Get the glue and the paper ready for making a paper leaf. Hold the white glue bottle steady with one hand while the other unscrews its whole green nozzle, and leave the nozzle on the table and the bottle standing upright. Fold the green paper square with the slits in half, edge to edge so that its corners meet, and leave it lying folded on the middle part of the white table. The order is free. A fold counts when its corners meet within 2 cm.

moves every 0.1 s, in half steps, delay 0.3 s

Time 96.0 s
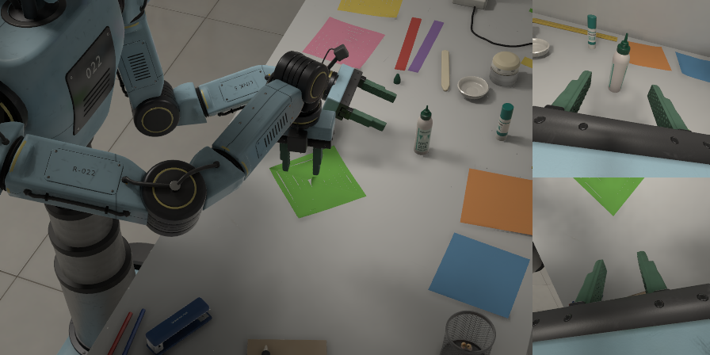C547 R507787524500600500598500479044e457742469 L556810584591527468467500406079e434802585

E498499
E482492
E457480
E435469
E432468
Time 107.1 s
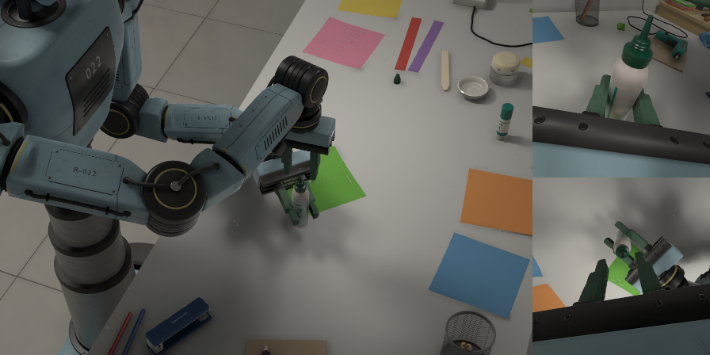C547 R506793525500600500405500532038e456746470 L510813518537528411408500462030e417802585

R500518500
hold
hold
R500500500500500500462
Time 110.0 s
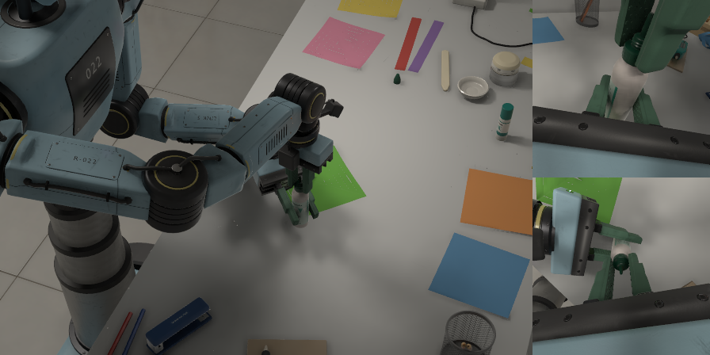C547 R506800525501600500591499460021e458737468 L510813518537527411408500462030e417802585

R500498500500392500500
R498498500500392500500
R498498500500392500500
R500500500498392500500
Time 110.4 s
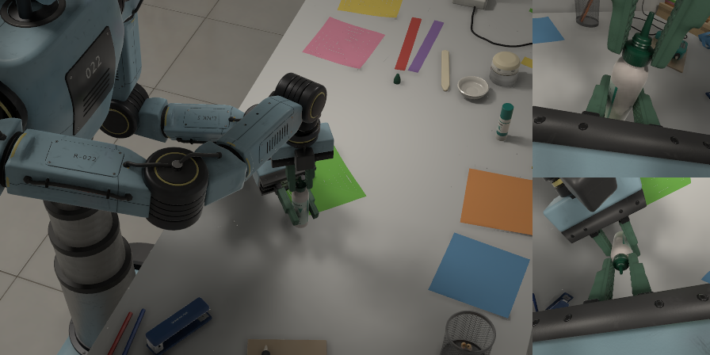C547 R507800525500600500593500538021e458736468 L510813518537527411408500462030e417802585

R500500500498392500500
R500498500500392500500
R500498500500392500500
R498500500500392500500
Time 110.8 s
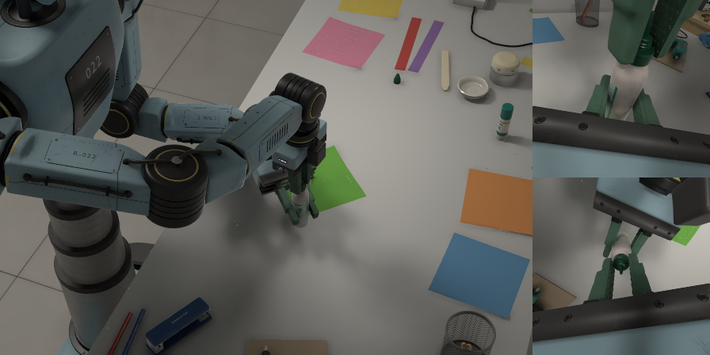C547 R506799525500600500537500593021e459735468 L510813518537527411408500462030e417802585

R498500500500400500512
R500500500500438500500
R500498500500478500500
hold
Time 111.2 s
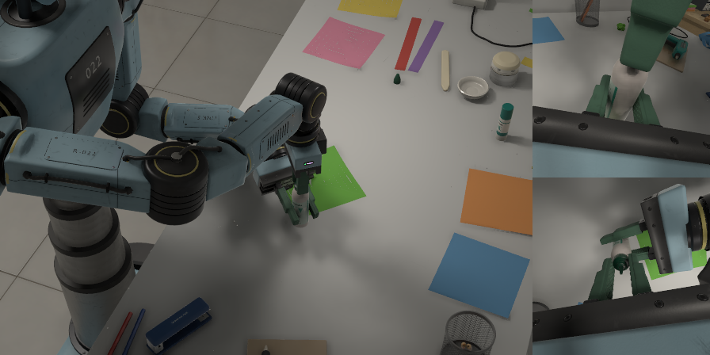C547 R506799525500600500459500591021e459734468 L510813518537527411408500462030e417802585

hold
hold
R502500500500546500500
R502500500500592500500
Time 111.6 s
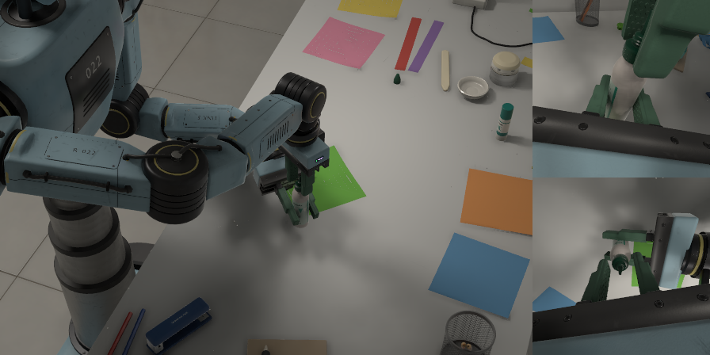C547 R506799525500600501443499582033e459733468 L510813518537528411408500462030e417802585

R500500500500608500500
R498500500500610500500e498514498
R500502500500610500500
R500502500500610500500
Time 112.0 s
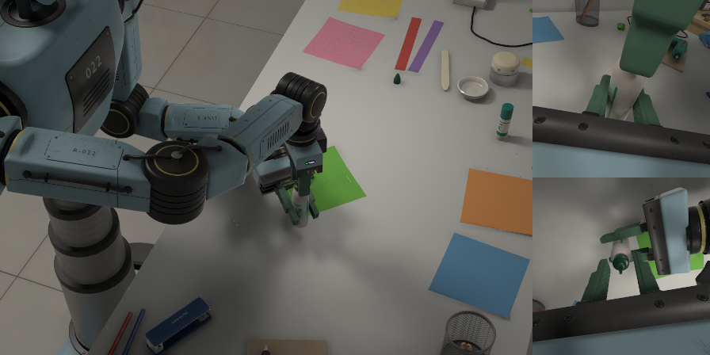C547 R506799525500600500492500600033e459734468 L510813518537528411408500462030e417802585

R500500500500610500500
R500500500500610500500
R500500500500610500500
R500500500500608500500
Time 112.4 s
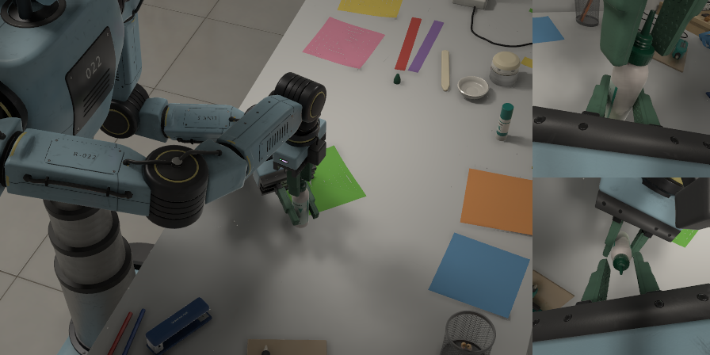C547 R506799525500600500568500573033e458736468 L510813518537528411408500462030e417802585

R500500500500608500500
R500500500502610500500
R500500500502610500500
R500500498500610500500
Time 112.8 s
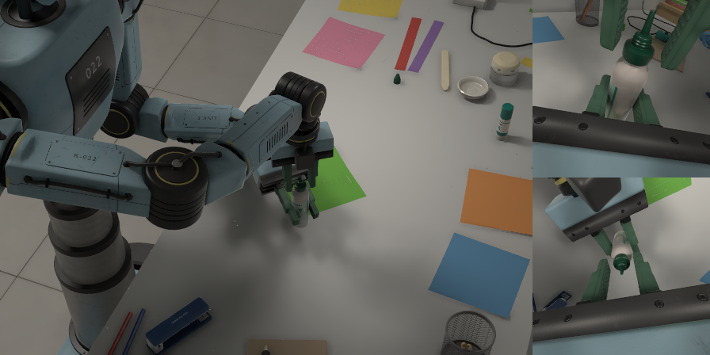C547 R506799525500600500600500500033e458737469 L510813518537528411408500462030e417802585

R500500500500610500500
R500500500500610500500
R500500500500610500500
R500500500500610500500
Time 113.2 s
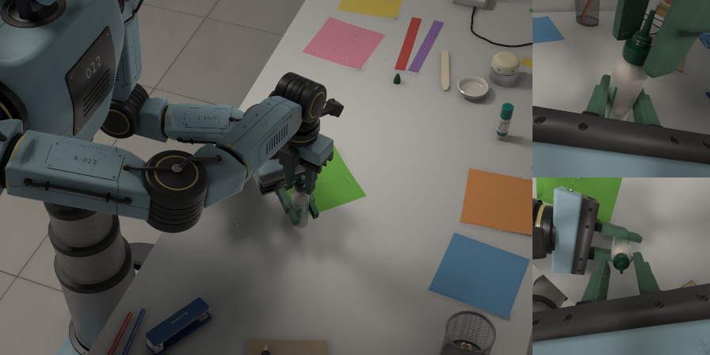C547 R506799525500600500568500427033e458739468 L510813518537528411408500462030e417802585

R500500500500610500500
R498500500500610500500e496518502
R500500500500610500500
R500500500500602500500
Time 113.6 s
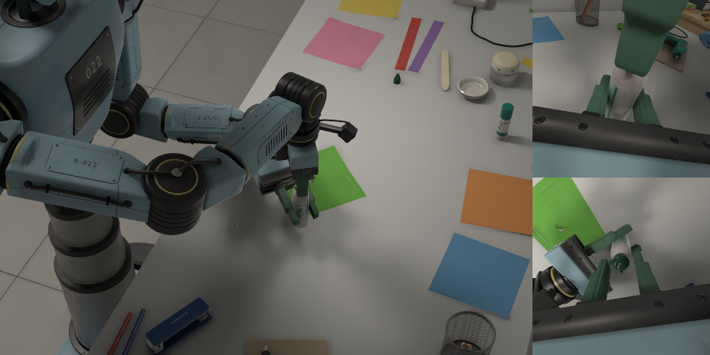C547 R506799525500600500492500400033e457741469 L510813518537528411408500462030e417802585

R500500500500562500500
R498502500500522500500
R500500500
R500500500500500500467
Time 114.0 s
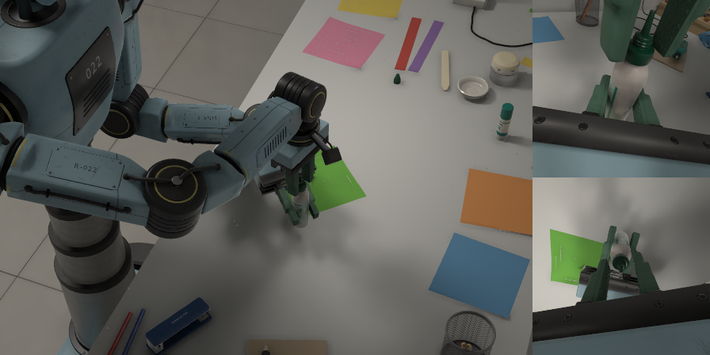C547 R506799525500600500431500427033e457744469 L510813518537528411408500462030e417802585

hold
hold
hold
R500500500500492500500
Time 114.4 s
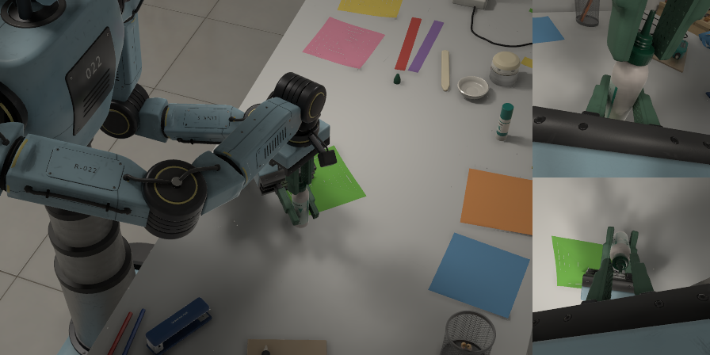C547 R506799525500600500430500429022e457744469 L510813518537528411408500462030e417802585

R500500500500454500500
R500498500500414500500
R500498500500394500500
R500500500500390500500
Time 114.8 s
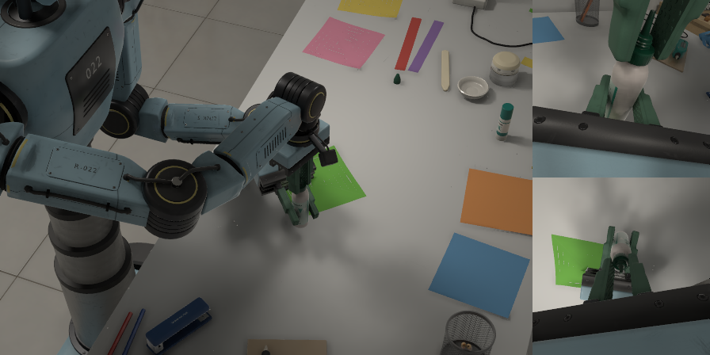C547 R506799525500600500441500419021e457743469 L510813518537528411408500462030e417802585

R500500500500390500500
R500500500500390500500
R500498500500390500500
R500498500498390500500
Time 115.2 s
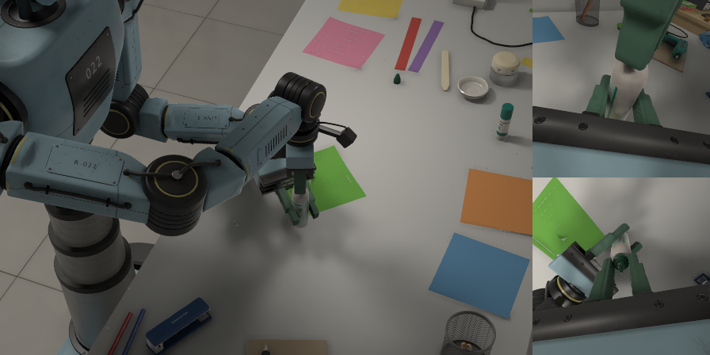C547 R506799525500600500517500402021e458740468 L510813518537528411408500462030e417802585

R500498500500392500500
R498500502500392500500
R498500500498390500500
R498498502498390502500
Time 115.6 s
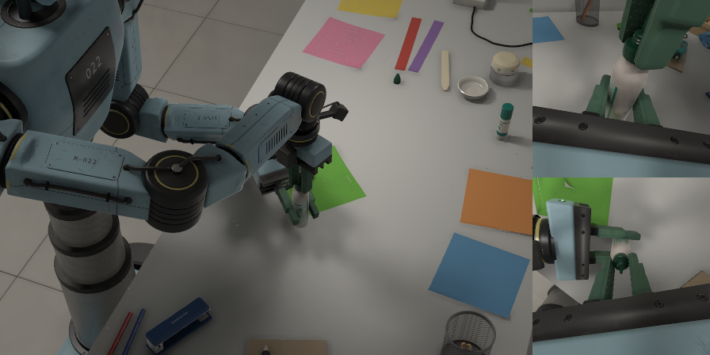C547 R506799525501600500584500445021e458738468 L510813518537527411408500462030e417802585

R500500502500390502500
R500500500500390500500
R498498500500390500500
R498498500498390500500
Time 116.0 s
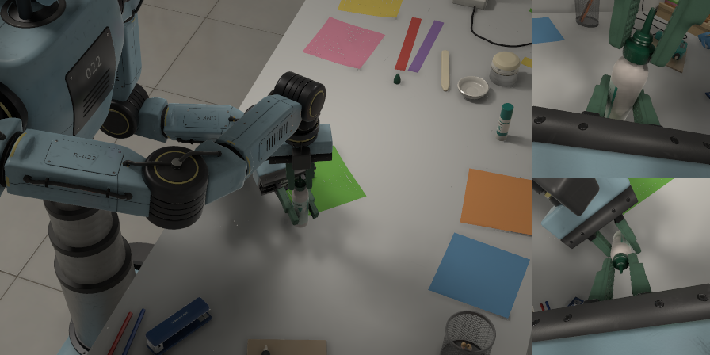C547 R507799525500600500597500524021e458736468 L510813518537527411408500462030e417802585

R498500500498390500500
R498500500498390502500
R498500500498390502500e500500504
R498500500498390500500
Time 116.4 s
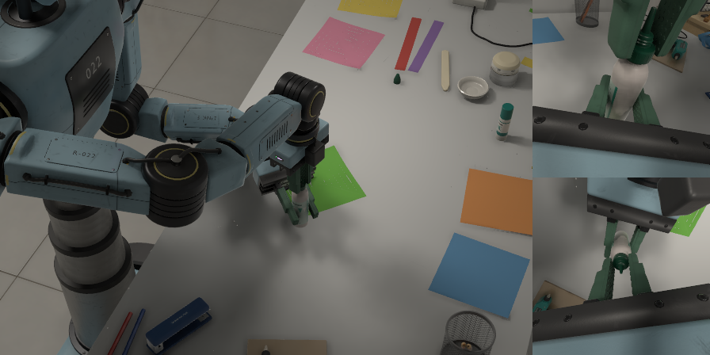C547 R506799525501600500548499588021e459734468 L510813518537527411408500462030e417802585

R498500500500390500500
R500498500500398500500
R500494500500436500500
R500490500498476500500
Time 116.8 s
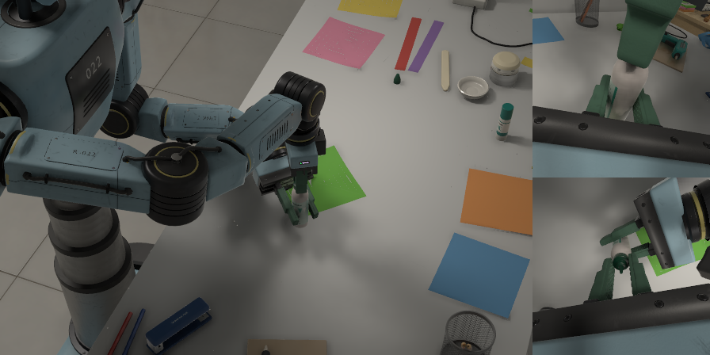C547 R506799525500600500468500595021e459734468 L510813518537527411408500462030e417802585

R498492500
R500496500
hold
hold
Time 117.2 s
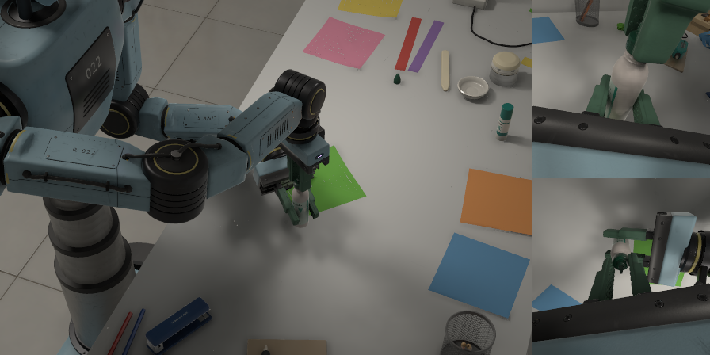C547 R506797526500600500442500582021e459732468 L510813518537528411408500462030e417802585

R500488500500508500500
R498476498500516500500
R484470496500524500500
R467474489500532500500 L502500500
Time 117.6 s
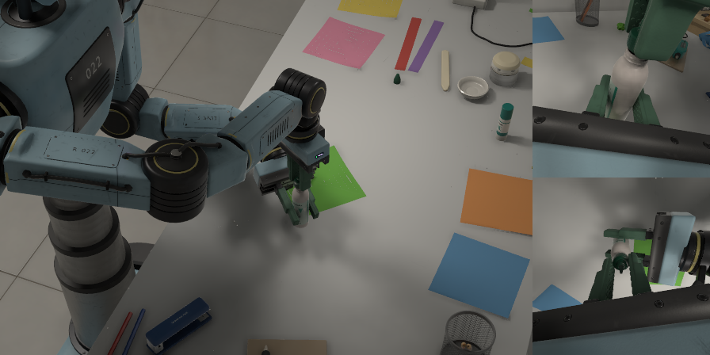C547 R506796525500600500444500583021e459732468 L510813518537528411408500462030e417802585

R446488483502536500500 L510500503
R430504479502536502500 L521500506
R425520477500534502500 L535500511
R432534480500534502500 L552498515
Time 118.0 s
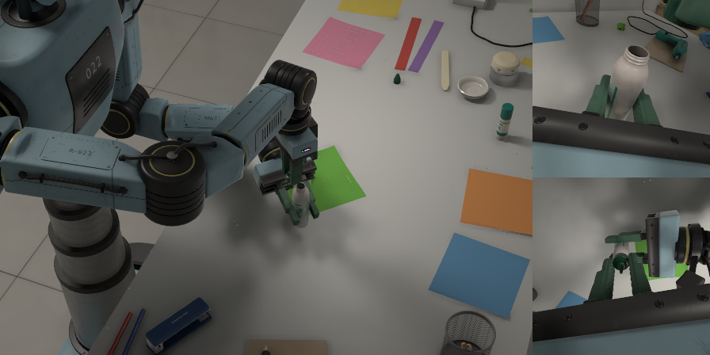C547 R499791523501600500464500593021e458729461 L511813518537528411408500462030e418802585

R440546484500536502500 L568500520
R446554485500536502500 L579500523500498500500e570496501
R450558485500534500500e482542476 L583500524e574492499
R450560485500534500500 L583498524e577488503
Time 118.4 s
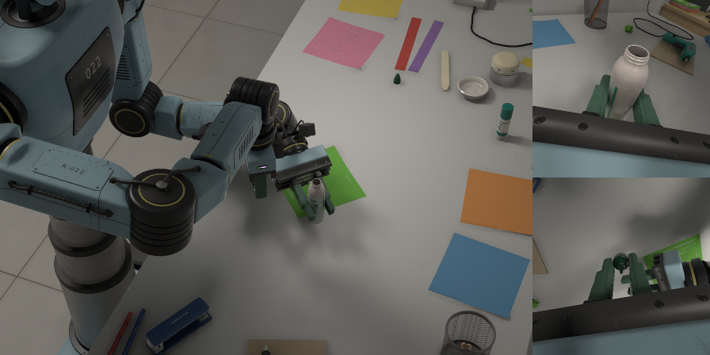C547 R485798519500600500490500599021e454733451 L521813521536528411407500462030e429803587

R451560487500536500500 L583498524e577484505
R452560486500536500500 L581502524e575480505
R456560486500534500500 L575510523e571478503
R463560487500534502500 L564520520e562476500
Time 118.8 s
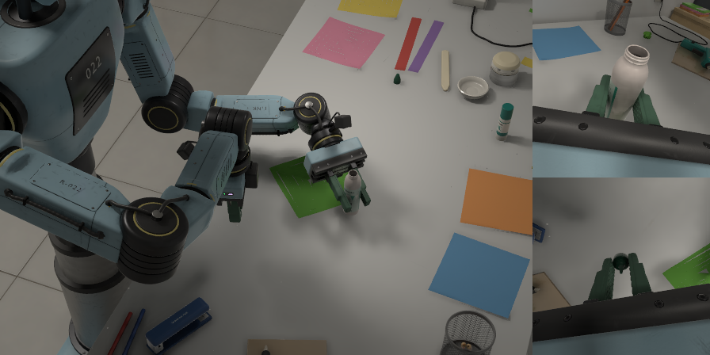C547 R474811516500600500516500599021e450742446 L539813526537527411408500462030e445800587

R473564493500534502500 L550528515
R485564495500532500500 L535530511
R494550497500520498500 L519524508
R498532500 L504518504
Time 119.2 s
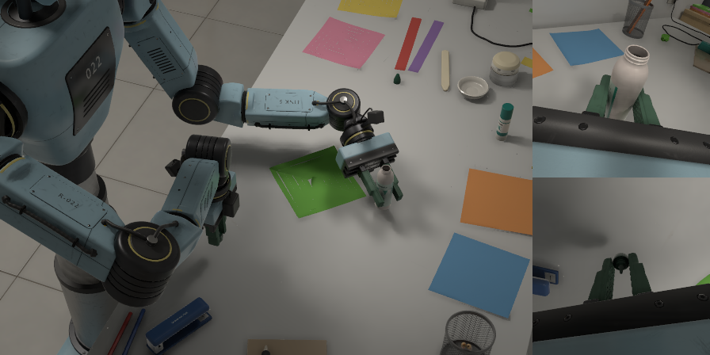C547 R466824513500600500541500591021e446751443 L553817529536527411407500462030e459795588

R500520500500502500500 L500512500
R500514500 L500508500
R500510500 L500506500
hold
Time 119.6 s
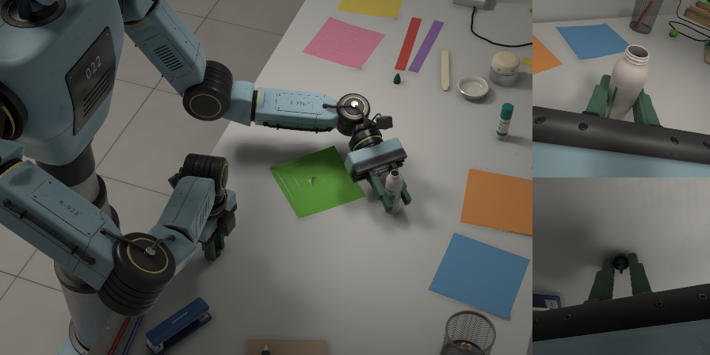C547 R465832513500600500550500587021e444756444 L555822530537528411408500462030e462794587

hold
R500510500500500500521 L500506500500500500532
hold
hold
hold
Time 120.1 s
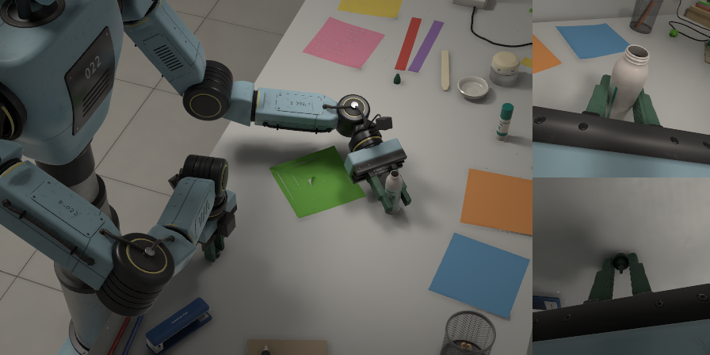C547 R465832513500600500550500587022e443757444 L555822530537527411408500462033e462793587

hold
hold
hold
hold
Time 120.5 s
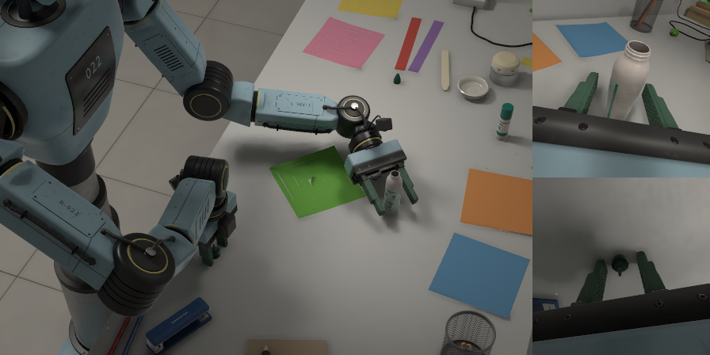C547 R465833513500600500550499587042e443757444 L555822530537527411408500462062e462793587

R500486498 L492492517
R500466498 L483482536
R500440500 L477474556
R498428500 L474472565500500504493
R500436500 L482480546504498516500
R500454500500506500500 L492488521509496529500e504498516
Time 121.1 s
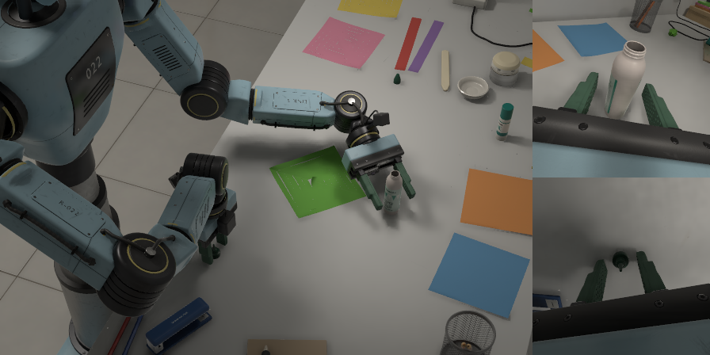C547 R465828513500600500550500587042e444753443 L553820535537527411408500462062e458796592

R502476500500542500500 L496492504510496537493
R502492500500582500500 L498490502510496537500
R500502500500602502500 L496492504510496537493
R500502500500606502500 L497490506510496537500
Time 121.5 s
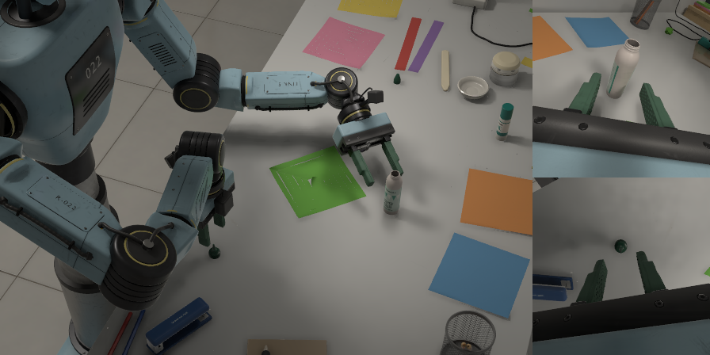C547 R465816513501600500555499584042e445749441 L550816544534537413409488460049e457796597

R500500500500604500500 L492492519510496537493
R500500500500604500500 L485494534510496537500e520488516
R500502500500604500500 L478500548510496537493e514488521
R500502498500604500500 L475502555510496537500e513488527
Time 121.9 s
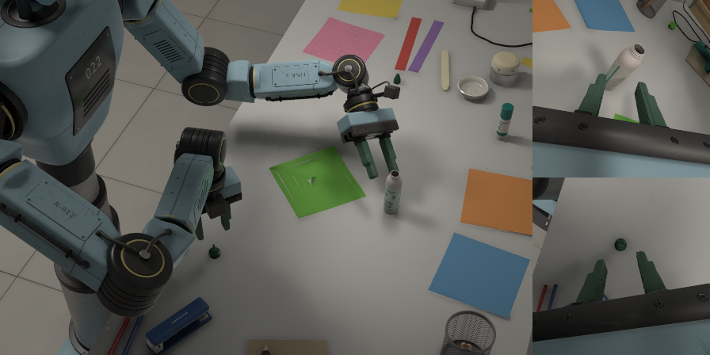C547 R465816513500600500597500524042e443755442 L549814545523551417417466456035e463793600

R500500498500606498500 L475502559510496537500
R498500500500604500500 L475504557510496537500
R500500500500604500500 L475506557510496537500
R500502500500604500500 L474508561510498537500
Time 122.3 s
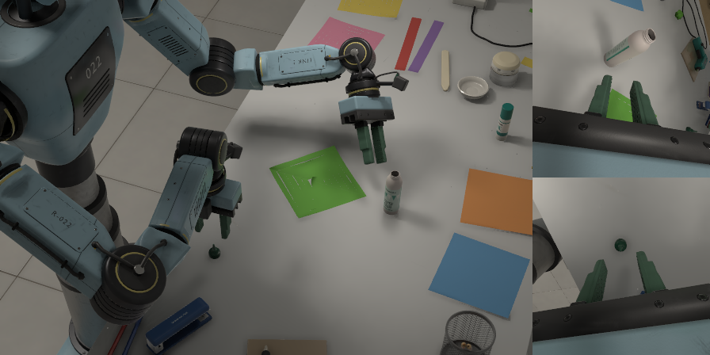C547 R465816513500600500586500448042e439763442 L544814555510561422431448450027e465790606

R500500500500604500500e487522509 L470506569509498535500e512478545
R500500500500598500500 L467508575509496535500e508470562
R500500502500562500500 L465510580510496537500e507462574
Re500502502 L466510582510496537500e509456571
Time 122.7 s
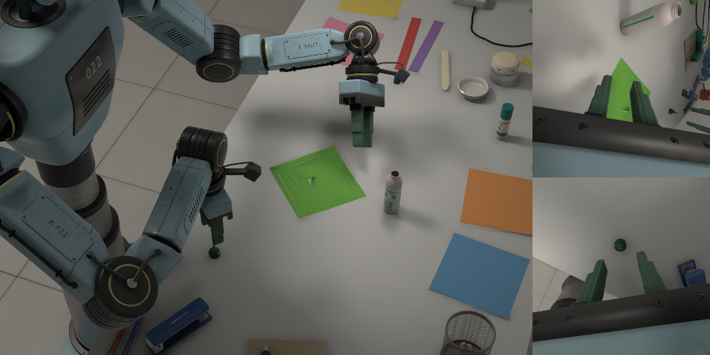C547 R465816513500600500524500403042e435769444 L538816568493567426448434445027e468786614

L470506569509496529500e506460558
L479504550506498520500e504470540
L489504527503500512500
hold
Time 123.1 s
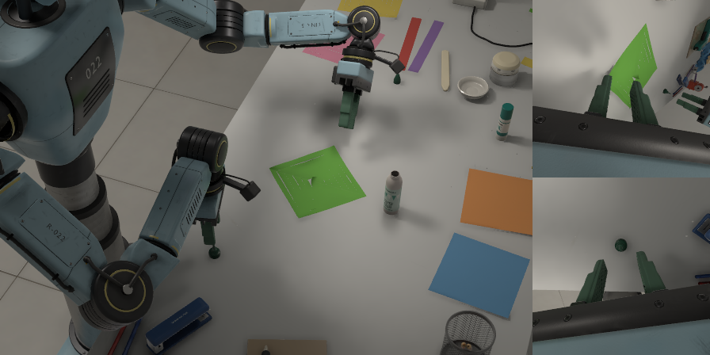C547 R465816513500600500487500401042e434770445 L531818585477568431469427439027e469778628

L500500500
hold
R502500500500500500493 L500500498
R516498502500502500500 L501510490e500498502
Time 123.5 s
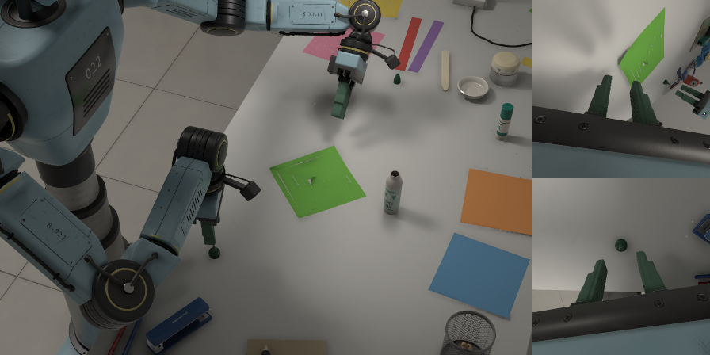C547 R465816513500600500488500401042e434770445 L529819590472568432474427437027e470776630

R533496505500504500480 L500520478e502496502
R553494507500506500500 L499532470
R569494509500508500487 L499538464
R575494511500508500500 L497534470
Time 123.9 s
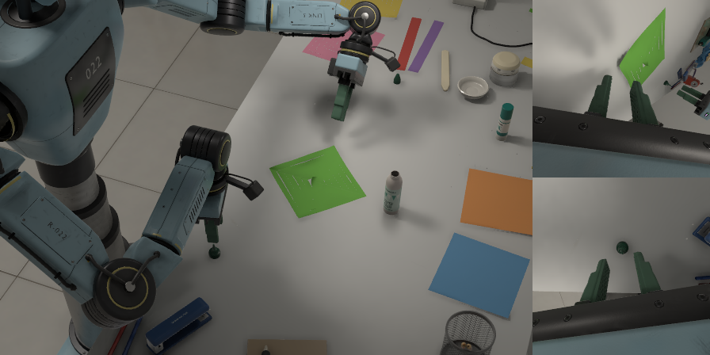C547 R468815514500600500486500401021e436770447 L529821588472568432474427437027e470775631

R573492511500506500493 L494524480
R559492510500506498500 L490512477
R543496506 L487504469
R522498502500502498500 L484502463
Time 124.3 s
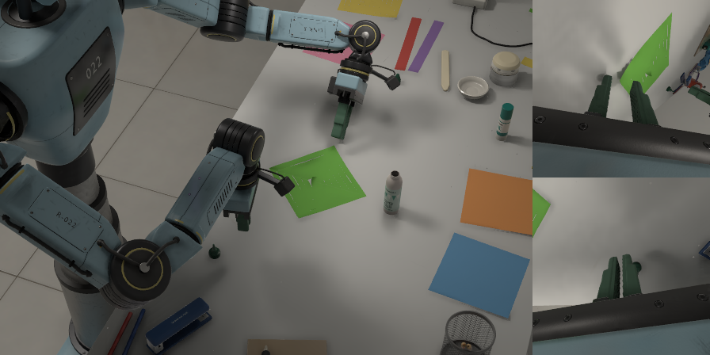C547 R484814516499600500481500402000e443766454 L528827582472568432474426437027e470778627

L484502463500502500500
R500500500 L487502469
L492502477500500500483
L495500488
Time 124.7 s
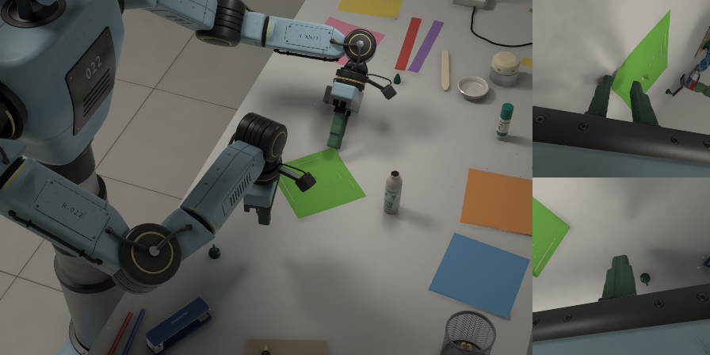C547 R490813517500600500479500402000e445764457 L525828575472568433474427437027e468780626

R500500500 L498496496500500500483
L500494500
hold
hold
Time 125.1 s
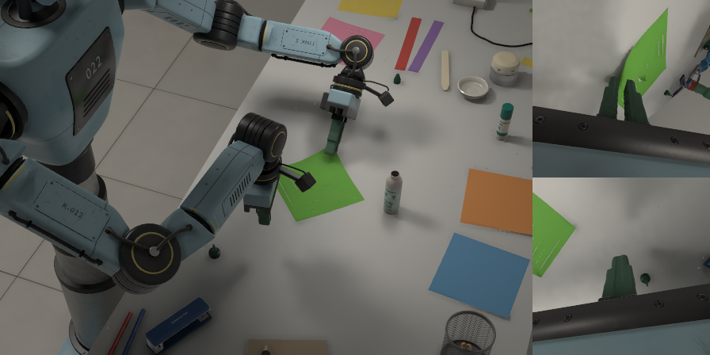C547 R490813517500600500479500402000e445764457 L524828572472568433474427437002e467781626

hold
L500496496498506496500
L501492488493512491500
L500488478491518485500
L497488472490524481500
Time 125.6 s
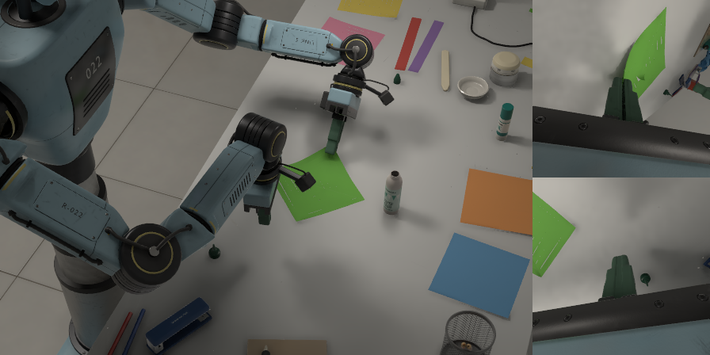C547 R490813517500600500479500402000e445764457 L524827572472568433473427437001e467781626

L497488468488526479500
L499488466488526479500
L498490460488526479500
L498490454488526479500e509508471
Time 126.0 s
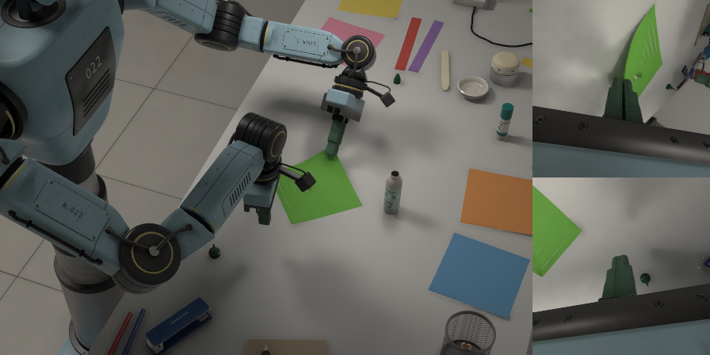C547 R490813517500600500479500402000e445764457 L524825567470567433455427448001e468781624

L497492448488526479500
L497496446488526479500
L499498444488526479500
L499500444490526479500
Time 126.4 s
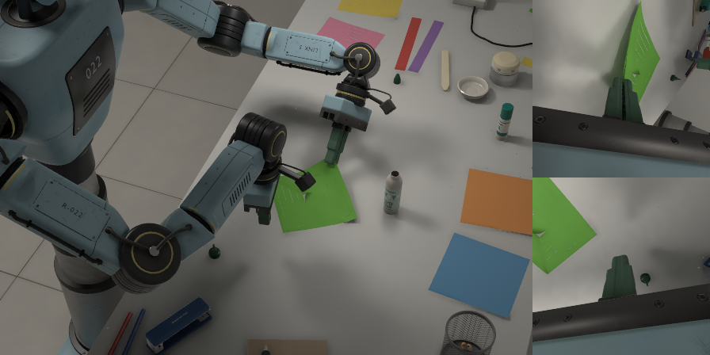C547 R490813517500600500479500402000e445764457 L523822558467566432436432465001e470782618

L496500442490526479500
L496498442488526481500
L499498444488526479500
L499498444488526479500
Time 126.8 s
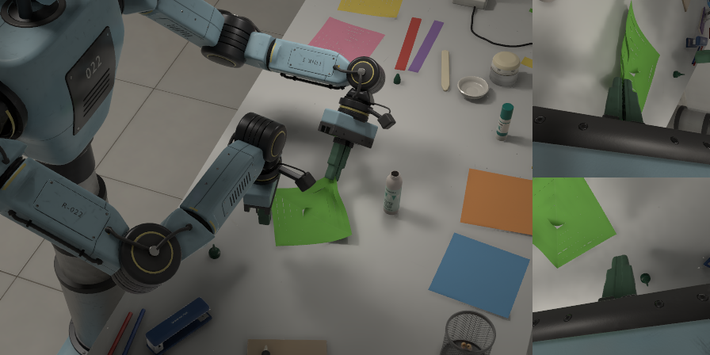C547 R490813517500600500479500402000e445764457 L523822545465566434420442484001e473783611

L497498444488526479500
L497498446488524479500
L498500456492520483500
L499498468495514488500
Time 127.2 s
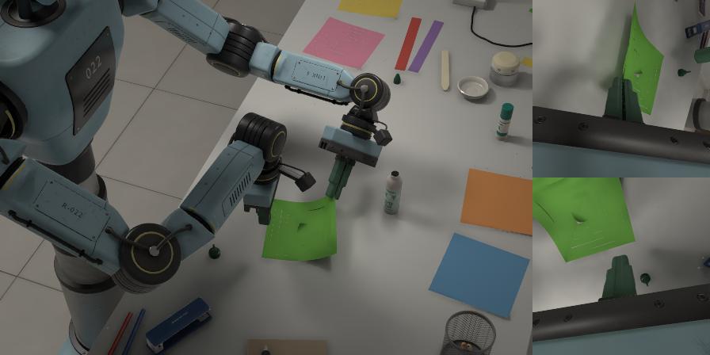C547 R490813517500600500479500402000e445764457 L522821533462566435411454505001e477782603

L500500484495508494500
hold
hold
hold
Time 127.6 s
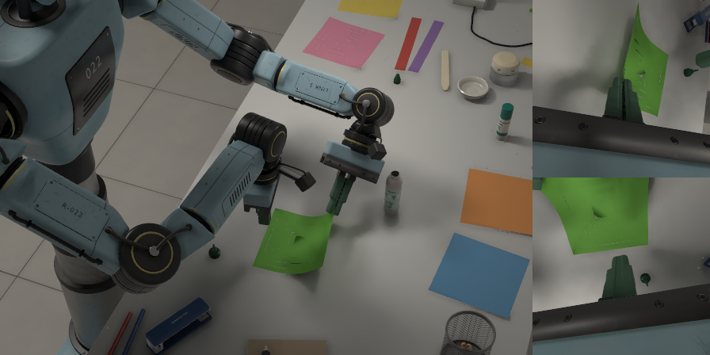C547 R490813517500600500479500402000e445764457 L521821524461566436408465520001e479781599

hold
R501520512500506500500 L500500500
R502544524500512500500
R501572528500514500500
R500586522500514500500
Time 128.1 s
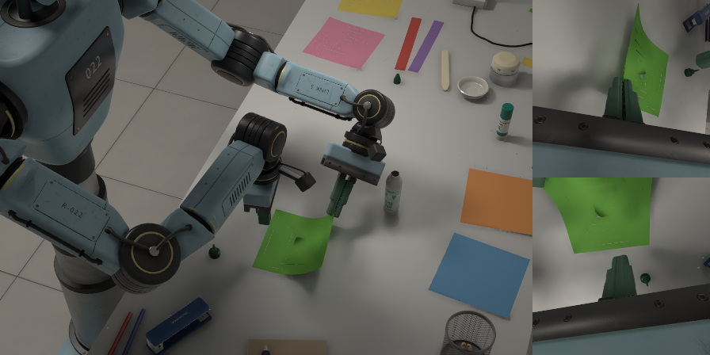C547 R490814517500600500478500402000e445764458 L521821524461566436408465520001e479781599

R499568514
R500538504 L498500500500500498500
R500518500 L490498503499502492500e485512507
R500512500 L480496504497504486500
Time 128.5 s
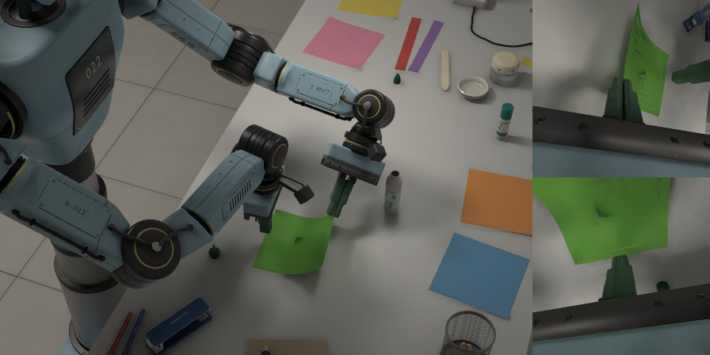C547 R490829522499600500469499405000e443770465 L521821524461566436408465520001e479782599

R500506500 L470492505492506477500
L463492510491506471500
L459492510491506469500
L459496510491506467500
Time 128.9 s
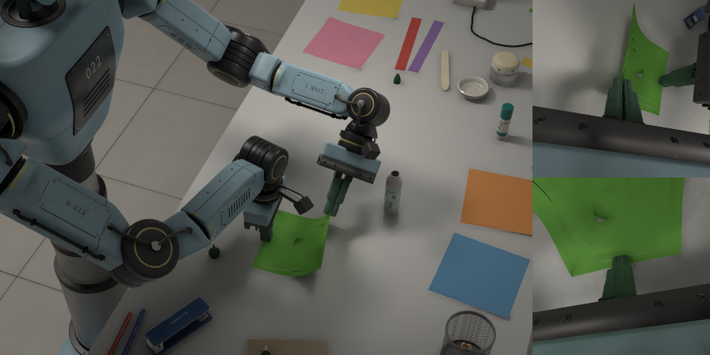C547 R490833522500600500469500405000e442771465 L518820525465568435406473522001e473785603

L459502512491508467500
L461506514489508467500
L465510511489508469500
L465514511491506469500e441512536
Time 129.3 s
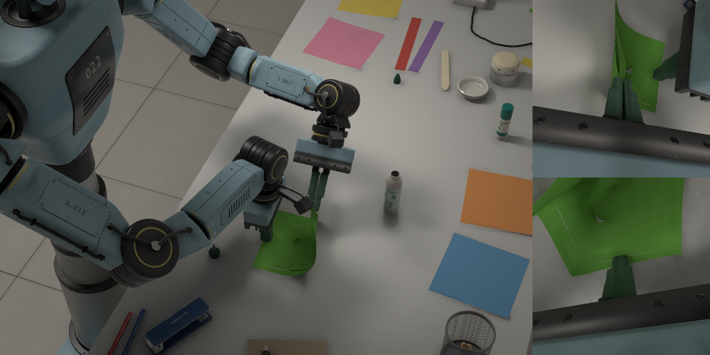C547 R490833522500600500469500405000e442771465 L510819527480570431404498526001e462789615

L467518513491506467500e439510534
L467522511491508467500e441506532
L471524511491508467500
L473526511491506471500
